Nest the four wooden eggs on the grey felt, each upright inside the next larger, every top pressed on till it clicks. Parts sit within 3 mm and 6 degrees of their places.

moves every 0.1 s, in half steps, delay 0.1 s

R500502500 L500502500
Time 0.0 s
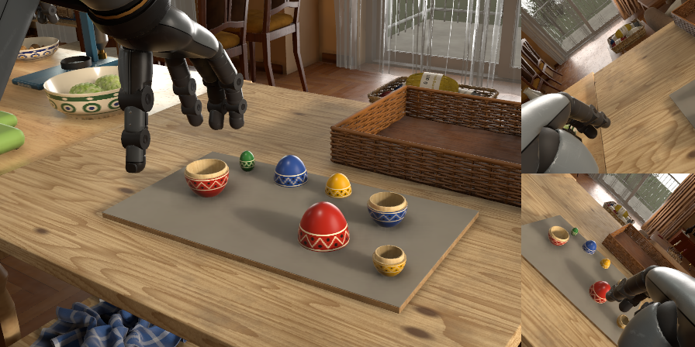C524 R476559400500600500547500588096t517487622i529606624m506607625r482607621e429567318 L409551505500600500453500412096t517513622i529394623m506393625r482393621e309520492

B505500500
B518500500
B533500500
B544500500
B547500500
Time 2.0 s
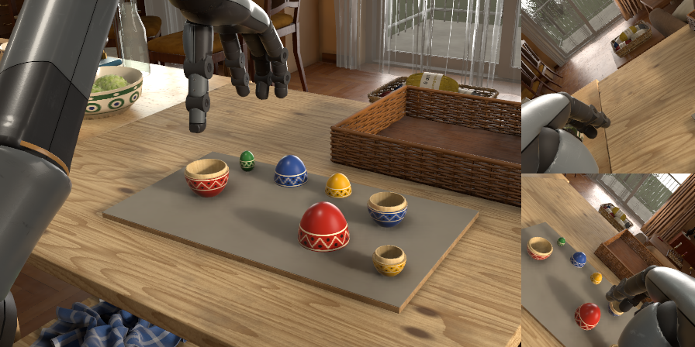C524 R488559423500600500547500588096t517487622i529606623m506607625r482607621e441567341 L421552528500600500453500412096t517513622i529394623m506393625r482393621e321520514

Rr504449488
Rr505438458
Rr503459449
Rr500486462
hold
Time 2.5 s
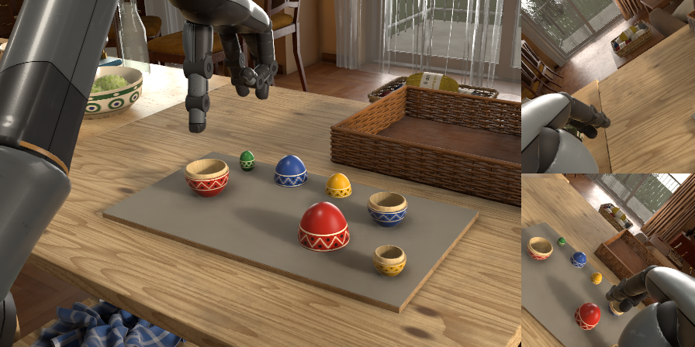C524 R488559423500600500547500588096t517487622i529606623m506607625r487540576e441567341 L421551528500600500453500412096t517513622i529394623m506393625r482393621e321520514

Rr500500495
R501504503t500503501i500498501m500497500r500500498
R500512519t500508502i499492501m500492500
R498524539500502500500t500512502i499489501m500488500
R498536563500504500500t500510501i499488500m500488500
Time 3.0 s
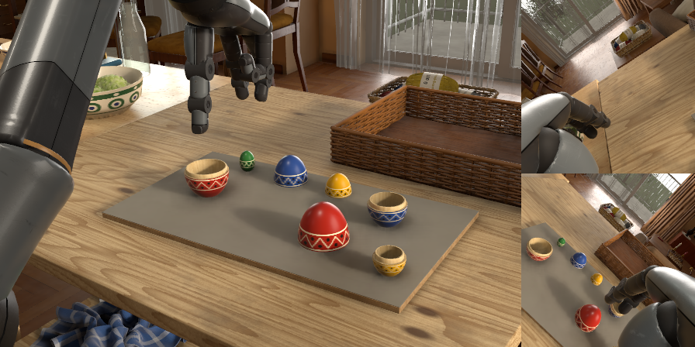C524 R488560426500600500547500588091t517492623i528600625m506601625r487540567e441567341 L421551528500600500453500412096t517513622i529394623m506393625r482393621e321520514

R499544583500506500500t500511500i499489500m500488500
R499548590502506501500t500509500i499488500m500488500
R498548592t500510500i499488500m500488500
R498546592503504499500t500510500i499489500m500488500
R498544592503506499500t500509500i500495500m500495500e542448542
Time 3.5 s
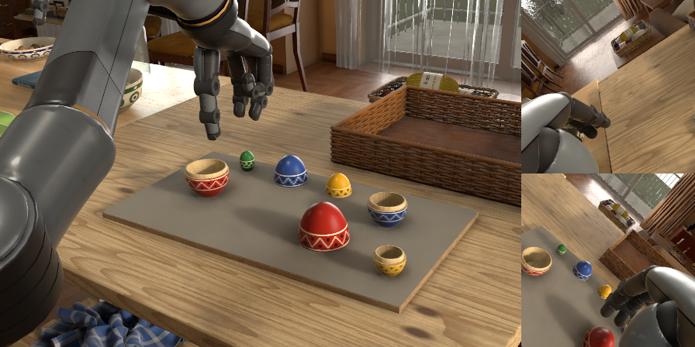C524 R488571446499600500551501586059t517507624i527582625m506584625r487540567e449560347 L421551528500600500453500412096t517513622i529394623m506393625r482393621e321520514

R497544593503506499500t500509500i500496500m500495500
R497544593503506499500t500507499i500494499m500495499r500500499
R498542589503506499500t500499500i500498500m500498500
R501538584503506499500t500502500i500499500m500499500e533464567 Le501494498
R504536583503506499500t500501500i500501500e528532578
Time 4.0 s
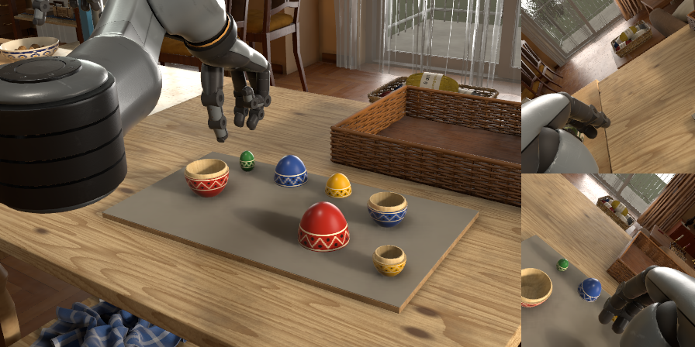C524 R488583473499600500556501583040t517518624i526574625m506574624r487540566e460544360 L421551528500600500453500412096t517513622i529394623m506393625r482393621e321520514

R501538591504506500500t500502500e524570589
R497544598
R497544598503504499500
R495540597501506498500
R495540597501506498500
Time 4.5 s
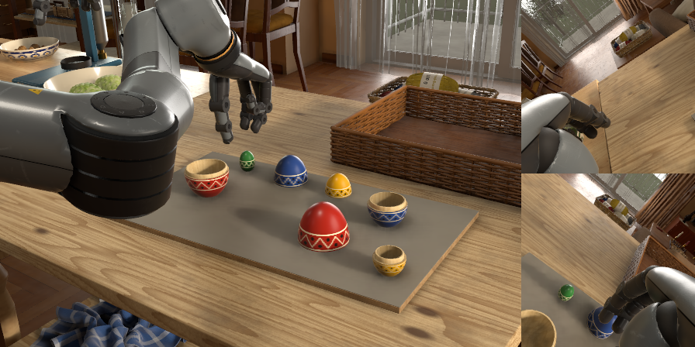C524 R488593497499600501560500580038t517519624i526574624m506574624r487540566e466558384 L421551528500600500453500412096t517513622i529394623m506393625r482393621e321520514

R496542595503504499500
R497542593503504499500
R497538582503504499500
R498532563503504499500
R498520537
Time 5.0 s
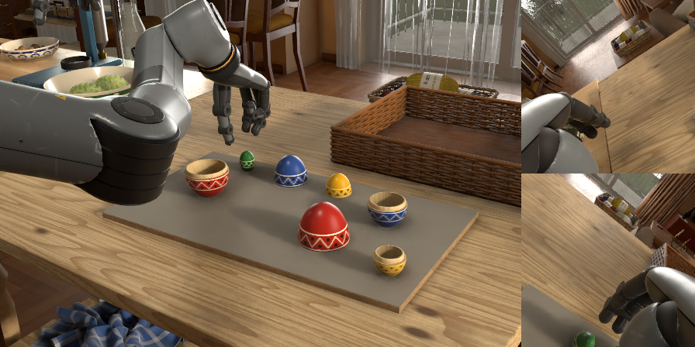C524 R488604520498600501563500578038t517519624i526574624m506574624r487540566e462567409 L421552528500600500453500411096t517513622i529394623m506393625r482393621e321520514

R497508515
R499502502501500498500
R498502499
Rt500501500m500499500
R504506498
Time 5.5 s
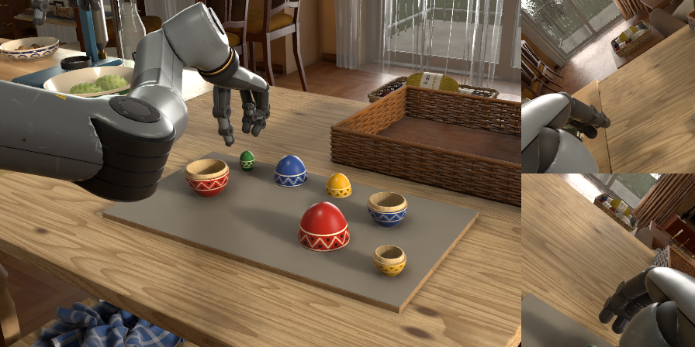C524 R488605523499600502564499577038t517519624i526574624m506574624r487540566e460568414 L421551528500600500453500412096t517513622i529394623m506393625r482393621e321520514

R509508494t500512498i500495500m500495499r500500499
R510514492t500504500i500498500m500497500r500500501
R506524494t500507499i500497500m500497500r500501500
R501532498t500497501i500500501m500501501r500500501
R499538502i500499500m500500501
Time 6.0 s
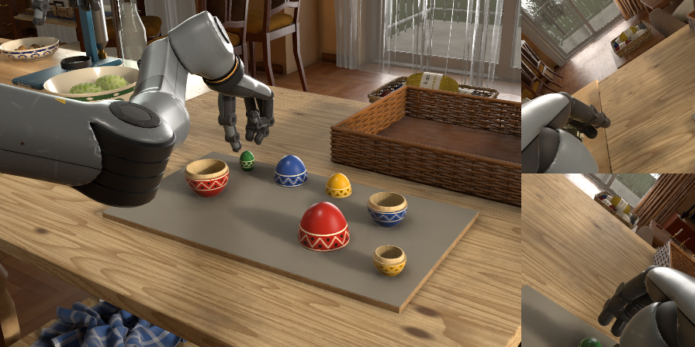C524 R490609522499600502564499577027t517527623i526571624m506570624r487540566e460569413 L421551528500600500453500412096t517513622i529394623m506393625r482393621e321520514

R499534502i500499500
R500526500m500499500
R501514498
hold
R500502500
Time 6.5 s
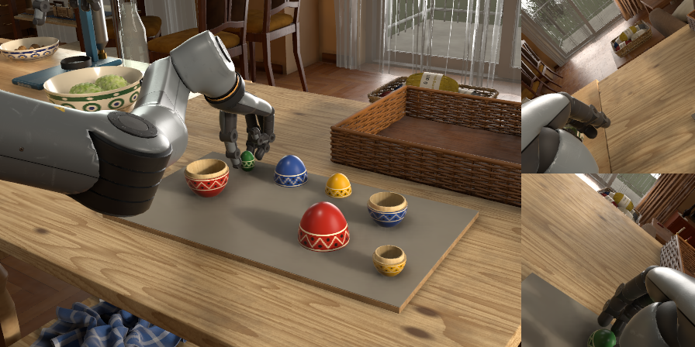C524 R490615522499600502564499577030t517524624i526570625m506570625r487540567e459572413 L421551528500600500453500412096t517513622i529394623m506393625r482393621e321520514

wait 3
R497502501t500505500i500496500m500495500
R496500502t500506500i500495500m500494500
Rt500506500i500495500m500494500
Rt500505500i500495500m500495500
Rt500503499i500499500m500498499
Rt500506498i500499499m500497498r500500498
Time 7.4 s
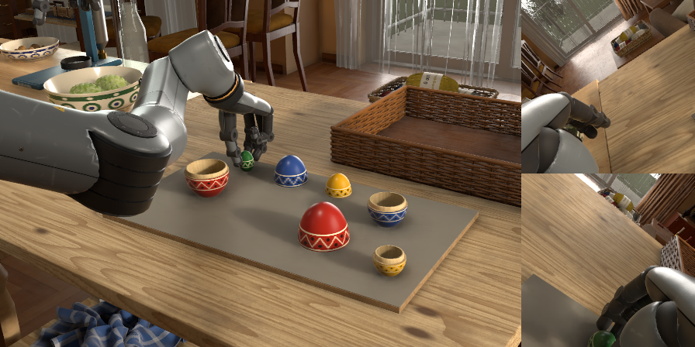C524 R489615522499600502564499577019t517529624i525565625m506564625r487540567e459572413 L421551528500600500453500412096t517513622i529394623m506393625r482393621e321520514

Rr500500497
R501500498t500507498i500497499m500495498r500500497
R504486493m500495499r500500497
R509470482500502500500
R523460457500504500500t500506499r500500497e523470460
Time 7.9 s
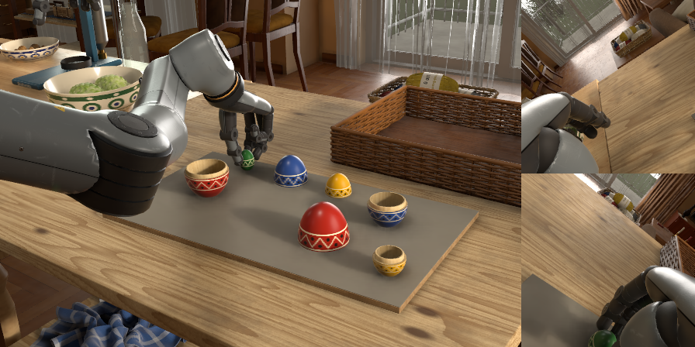C524 R490614522499600502564499577018t517530623i525564624m506564625r487540563e459572412 L421551528500600500453500412096t517513622i529394623m506393625r482393621e321520514

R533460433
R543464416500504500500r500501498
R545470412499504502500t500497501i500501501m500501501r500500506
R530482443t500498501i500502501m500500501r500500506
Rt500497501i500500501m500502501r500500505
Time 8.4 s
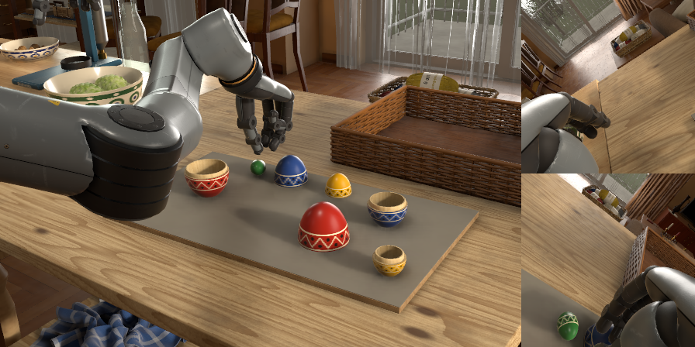C524 R499603504499600502566499575009t517535623i525562624m506560624r487540562e464565396 L421551528500600500453500412096t517513622i529394623m506393625r482393621e321520514

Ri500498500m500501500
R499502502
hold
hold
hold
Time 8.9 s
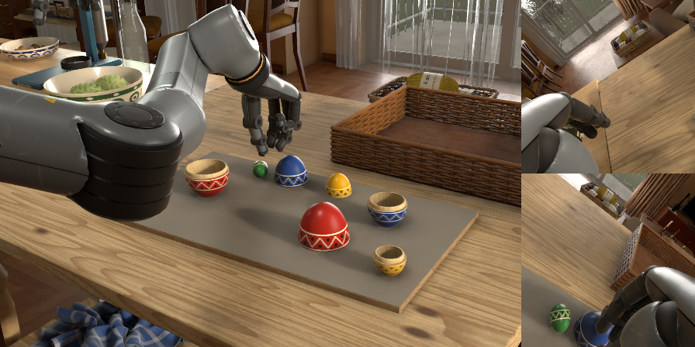C524 R500603502499600502566499575012t517533624i525561625m506561625r487540567e465564394 L421552528500600500453500412096t517513622i529394623m506393625r482393621e321520514

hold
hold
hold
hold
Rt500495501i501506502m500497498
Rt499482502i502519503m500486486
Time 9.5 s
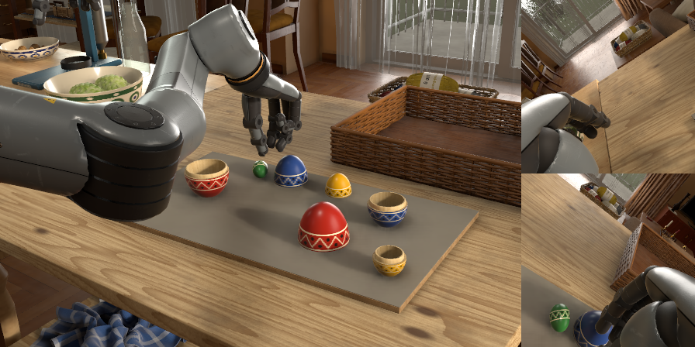C524 R500603502499600502566499575012t517532624i525561625m506561625r487540567e465564394 L421551528500600500453500412096t517513622i529394623m506393625r482393621e321520514

Rt500471501i503528502m500481467
Rt500463498i503528499m500487458
Rt500472496i502521497m500497467
Rt500484497i501513498
Rt501494498
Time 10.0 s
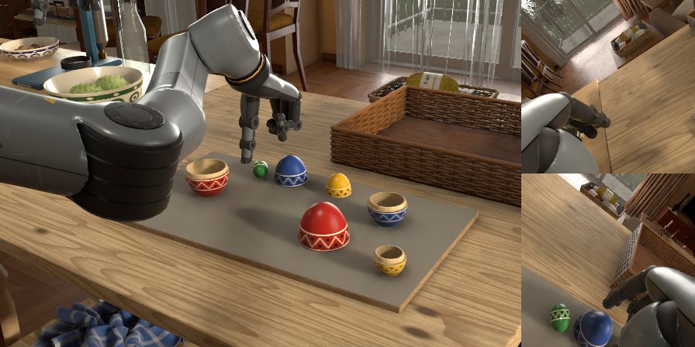C524 R500603502499600502566499575063t517491623i528598626m506543577r487540567e465564394 L421551528500600500453500412096t517513622i529394623m506393625r482393621e321520514

Rt500498499i500504499
Ri500504499
hold
Rt500499500
hold
R500502504501506498500t500512502i499495501
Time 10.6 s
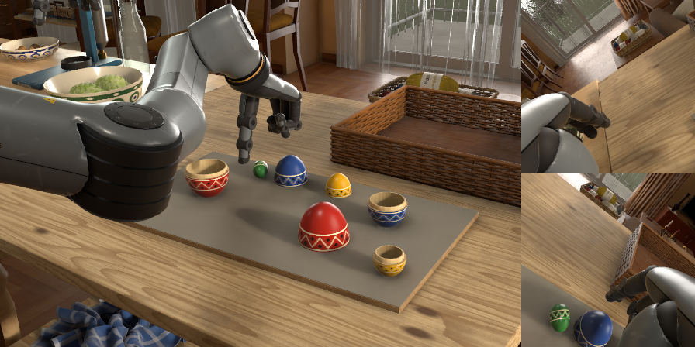C524 R500603502499600502566499575071t517487622i529606624m506543575r487540567e465564394 L421551528500600500453500412096t517513622i529394623m506393625r482393621e321520514

R496502514501520498500t500515502i499490501
R493504522501530498500t500511501i499488501
R492506523501534498500t500509500i499487500
R494506525501534498500t500512500i499488500
R492508523499534497500t500512500i499488500
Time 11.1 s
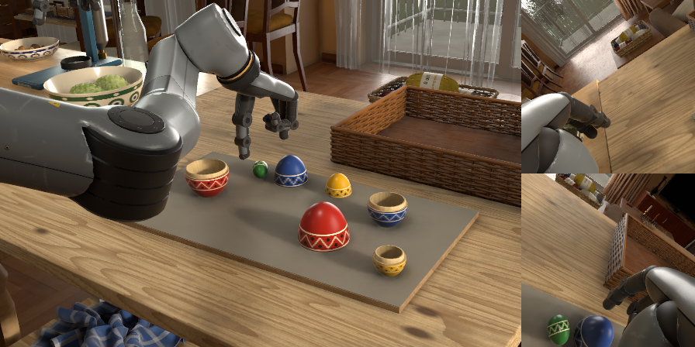C524 R499603505500600503580498561049t517502624i528591625m506543575r487540567e464567399 L421551528500600500453500412096t517513622i529394623m506393625r482393621e321520514

R493510522499534497500t500512500i499488500
R492512523499534497500t500510500i499488500
R494512525500534500500t500501500i500498500
R494514525500534500500t500496500i500499500
R495512518499528497500t500501500i500498500
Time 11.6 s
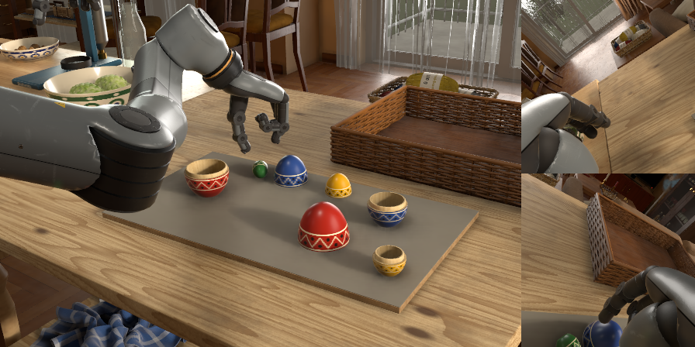C524 R497605511502600502594497535025t517518624i526574625m506543575r487540567e460570413 L421551528500600500453500412096t517513622i529394623m506393625r482393621e321520514

R496508509
Rt500505500
R501502498500500500500i500497499
Rt500505499i499494499m500500497r500500497
R498510499t500502500i500500501m500501500r500500501
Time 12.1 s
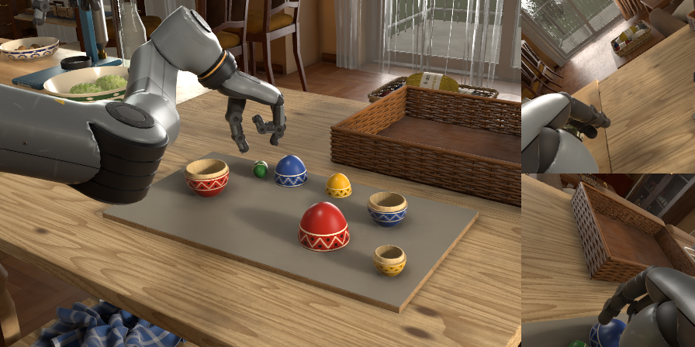C524 R496607514503600502598496520022t517519624i526572625m506543575r487540567e457571418 L421551528500600500453500412096t517513622i529394623m506393625r482393621e321520514

R497528501i500502501m500500501r500500501
R497540501t500499500
R498540499e499504497
R498534499
R500526500
